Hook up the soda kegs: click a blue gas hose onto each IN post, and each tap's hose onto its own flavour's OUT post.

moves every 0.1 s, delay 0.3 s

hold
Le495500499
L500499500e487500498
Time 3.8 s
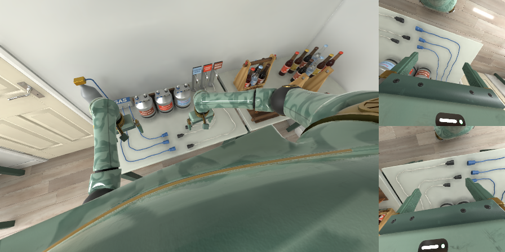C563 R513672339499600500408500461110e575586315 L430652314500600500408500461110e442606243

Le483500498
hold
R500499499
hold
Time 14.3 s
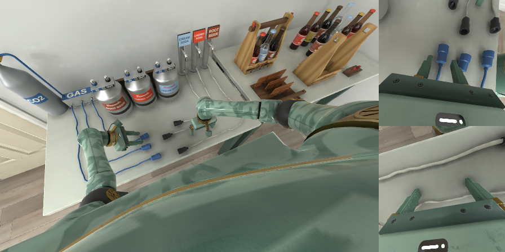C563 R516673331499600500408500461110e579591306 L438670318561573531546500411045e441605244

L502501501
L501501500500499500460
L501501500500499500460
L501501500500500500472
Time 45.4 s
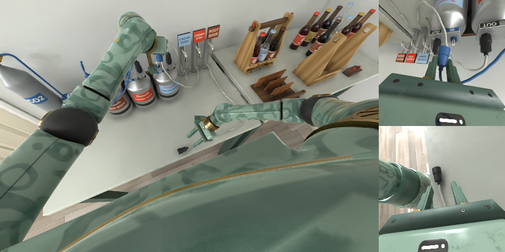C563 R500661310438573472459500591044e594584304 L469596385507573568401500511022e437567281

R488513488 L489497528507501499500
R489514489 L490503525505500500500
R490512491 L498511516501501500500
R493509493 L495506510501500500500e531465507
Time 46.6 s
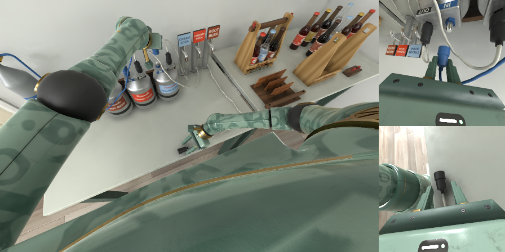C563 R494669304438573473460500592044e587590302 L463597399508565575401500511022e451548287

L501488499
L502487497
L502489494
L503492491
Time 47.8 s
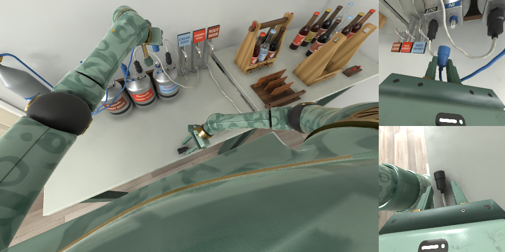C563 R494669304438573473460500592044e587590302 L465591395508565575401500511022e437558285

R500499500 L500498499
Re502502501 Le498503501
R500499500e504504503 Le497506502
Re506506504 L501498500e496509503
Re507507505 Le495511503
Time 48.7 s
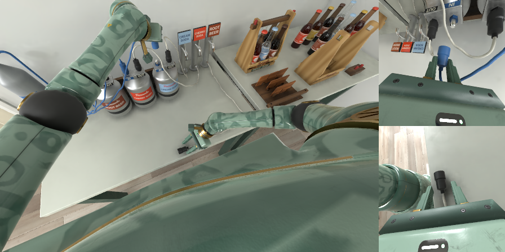C563 R494663303438573473460500592044e590589303 L466585393508565575401500511022e435558285

Re507512507 Le494516506
Re507512506 L501499500e495514506
Re506511505 Le496513506
Re505510505 Le497512505
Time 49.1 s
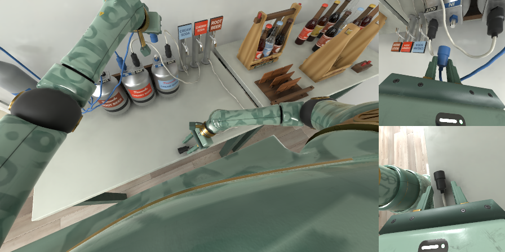C563 R495655300438573473460500592044e595585303 L466577391508565575401500511022e433556285

Re503508504 L500499499e497510504
R500501499e502507503 L500501499e498508503
Re501505502 Le499505502
hold
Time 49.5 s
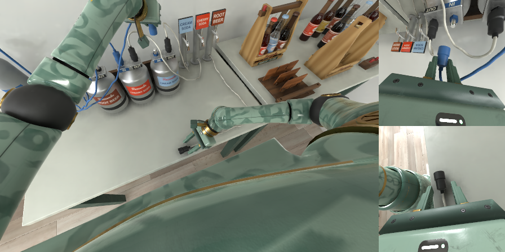C563 R496647298438573473460500592044e598581303 L468569388508565575401500511022e433553284

hold
hold
hold
R499501499 L501502497499500500500
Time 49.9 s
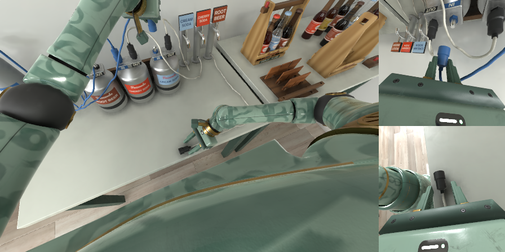C563 R497645297438573473460500592044e599580302 L468567387508565575401500511022e433552284

R498502499 L503503494498500500500
R497504498 L505505489496500500500
R497505497 L506508485495500501500
R497505498 L507509482494500501500
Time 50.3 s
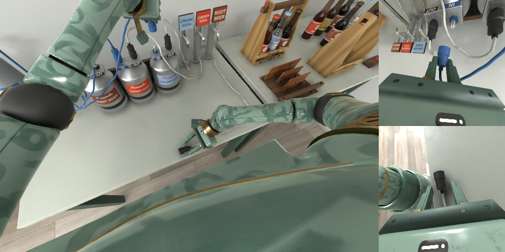C563 R496645297438573473460500592044e598581302 L468567387508566575401500511022e433553284

R498503498 L506509482494500501500
R499501499 L505507487495501500500
L503505492
L501502497499500500500
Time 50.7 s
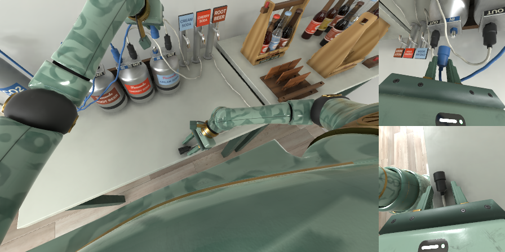C563 R495647296438573473460500592044e597582302 L471570380507571570401500511022e433556283

hold
L501499499
hold
hold
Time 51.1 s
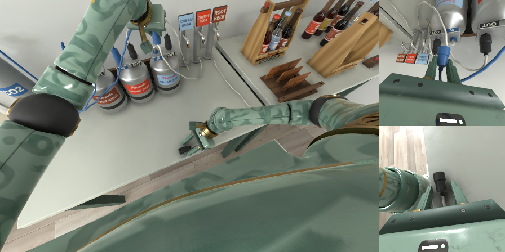C563 R495647296438573473460500592044e597582302 L472572378508574567401500511022e433557283

L500499500
L499499501
L498497507502500500500
L495496514505500500500
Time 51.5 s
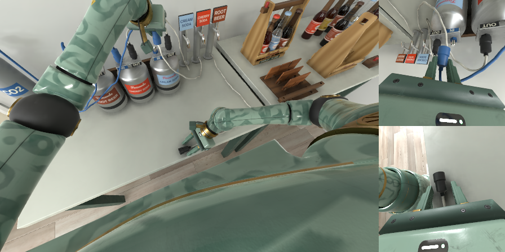C563 R495647296438573473460500592044e597582302 L472572378508574567401500511022e433557283

L491497523507500500500
L489499528507500499500
L489504527505500499500
L490511522
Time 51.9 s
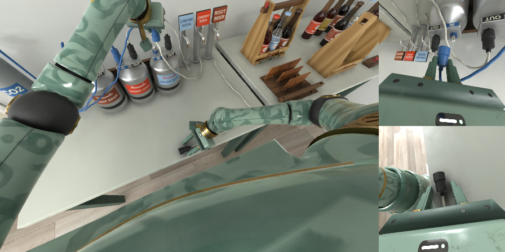C563 R495647296438573473460500592044e597582302 L470572384508570571401500511022e434555283

L492517513
L495520503
L497517493
L499510487
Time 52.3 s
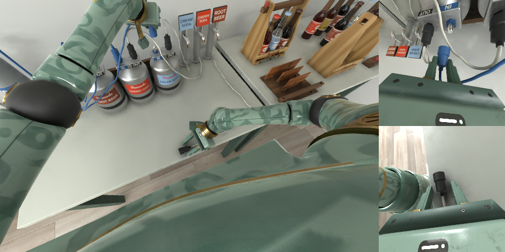C563 R495647296438573473460500592044e597582302 L466576393509567574401501511022e438551285

L501506487
L501505491
L501508495
L500511498
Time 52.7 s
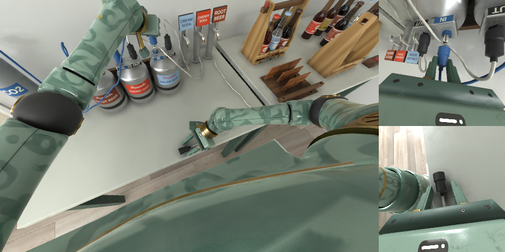C563 R495647296438573473460500592044e597582302 L465581389509566574401500511022e434558283

L500510499
L500507500
hold
hold
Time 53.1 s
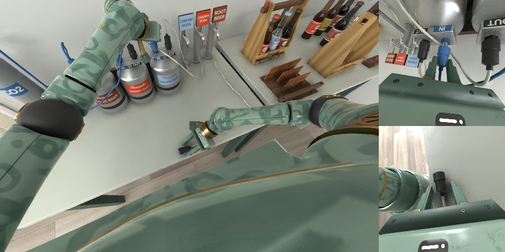C563 R495647296438573473460500592044e597582302 L465584388509567574401500511022e433561282

hold
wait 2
R500500500500500500460 L500507500
R500500500500500500460 L500511500
R500500500500500500470 L500515500498500500500
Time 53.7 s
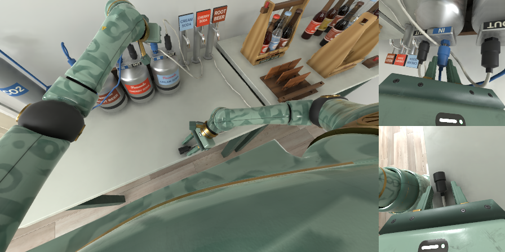C563 R495647296438573473460500592044e597582302 L465585388509566574401500511022e433561282

L500519500
L500522500496500500500
L500525500
L500525501
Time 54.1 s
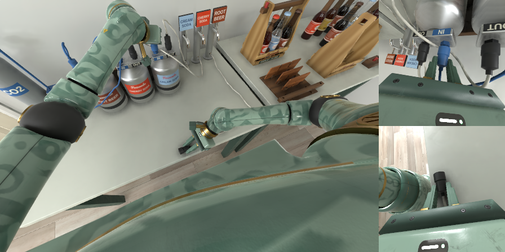C563 R495647297438573473460500592022e597582303 L465586389508565576401500511022e433562282

L500523502
L500515502495500500500
L500508502497500500500e499496502
L500503502
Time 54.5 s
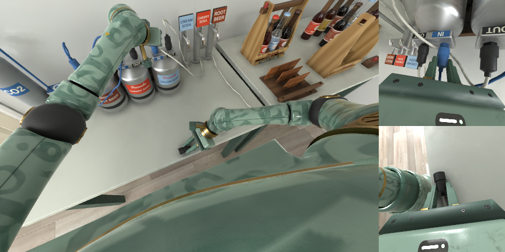C562 R495647297438573473460500592022e597583303 L465587389508565576401500511022e433563282

L501500502
L501499502
L501499501501500500500
hold
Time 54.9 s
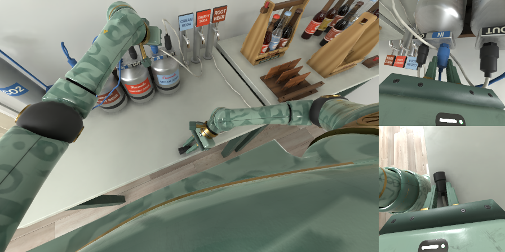C563 R495647296438573473460500592022e597582302 L465587388508567574401500511022e432561282

hold
hold
hold
L501503502500500500500
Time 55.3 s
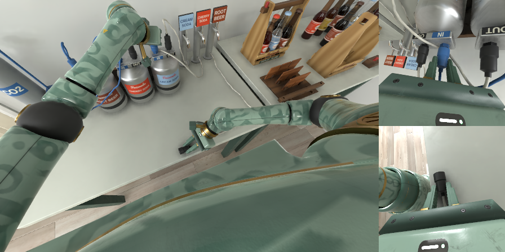C563 R495647296438573473460500592022e597582302 L465587388508567574401500511022e432561281

L501507502
R500500500 L501513502499500500500
L500518502
L500522502497501500500
L500523502
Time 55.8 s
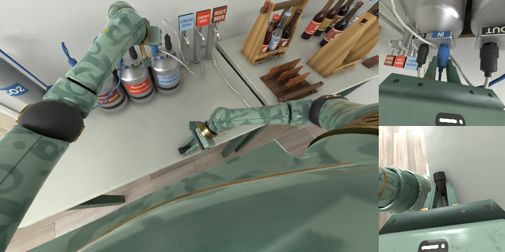C563 R495647297438573473460500592022e597582303 L465587388508566575401500511022e433561282

hold
L500518502
L500512501497500500500
L501506501
L501500501499500500500
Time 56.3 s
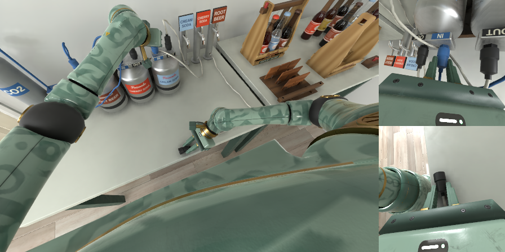C562 R495647297438573473460500592022e597583303 L465588389508566575401500511022e433562282

L501497501
L501496501
hold
hold
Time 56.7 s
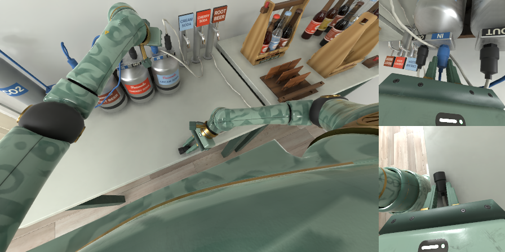C563 R495647296438573473460500592022e597582302 L465587388508567574401499511022e433562281

L501497501501500499505
L501498501501500499515
L501498500
L500500498
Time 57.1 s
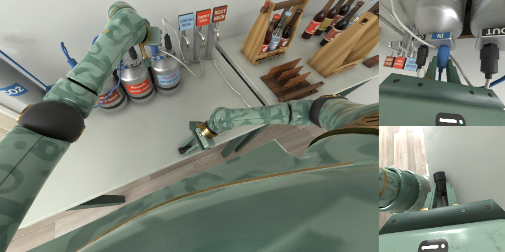C563 R495647296438573473460500592022e597582302 L465588388508567574401500511022e433561281

L499494492499497500500
L498487484498494500504
L496483473498492500500
R500499500 L491485464498492500504
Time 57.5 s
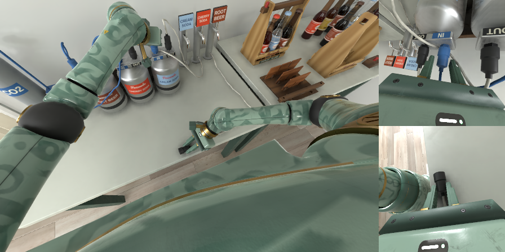C563 R495647296438573473460500592022e597582302 L465587387507567574400500509037e432562281

R502493501502498500500 L486491458499494500500
R504485504506495499500 L481497455499496500500
R505472508511490499500 L476500454499497500500e471523477
R503461511515486499500 L472501457499497500500e470519476
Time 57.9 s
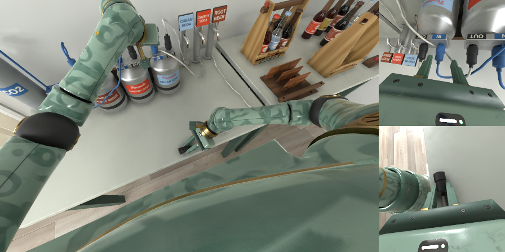C563 R495646296438573473459499591022e597582302 L462580373500568573400501499045e425569276

R499455514517484498500 L468502459499497501500e470516474
R492453516519483497500 L465502460498497500500
R484453518519482497500 L462501461498497500500
R477454519520482498500 L459502462
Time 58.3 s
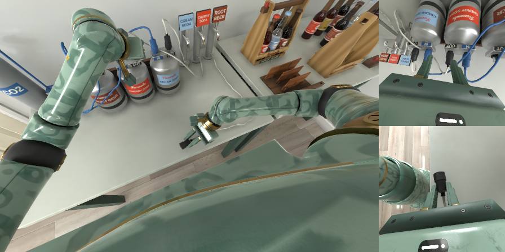C563 R497631301444580478443482581022e598574308 L450581355496569573400500495045e412578266

R471457519519482498500 L458502464499498500500
R468461519519483497500 L458502465499497500500
R465464520519483497500 L458502466499497500500
R463466520519483498500 L457502468499497500500
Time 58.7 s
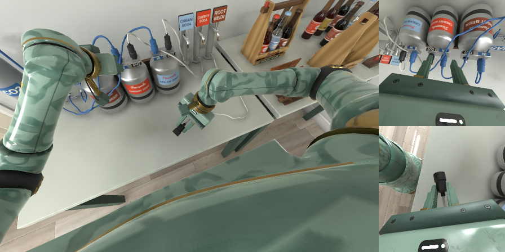C563 R488612309451587488425465556022e587568319 L434581339494570572400501491045e400582252

R462468519519483498500 L456501469499497500500
R461470519520483498500 L456501470499498500500
R459472519520483498500 L456501470499498500500
R458473520519483498500 L456501471499497500500
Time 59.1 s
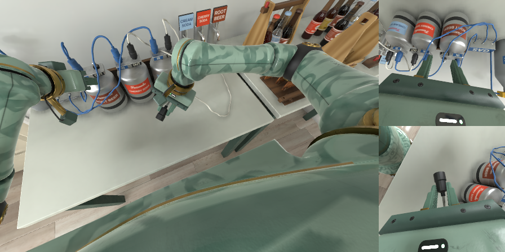C563 R473598317456590501413457524022e567560329 L416582326491570571401501487045e387582236

R458475520519483499500 L455501471499497501500
R458477520519483499500 L454501472499497500500e485484454
R457478520519483498500 L456501473e489484456
R457479521520483498500 L460501476500498500500
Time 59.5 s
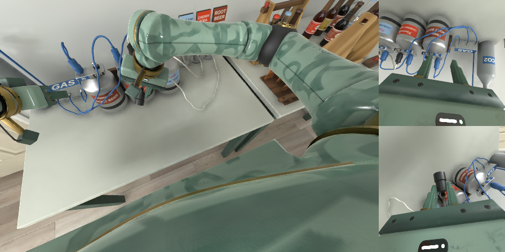C563 R455587326457589516410459489022e548552332 L397583314489571569401500483045e378576216

R457481522520483499500 L471500483500498501500
R457483523519483499500 L483499489
R457484525520482499500 L492500495
R457486527520482499500
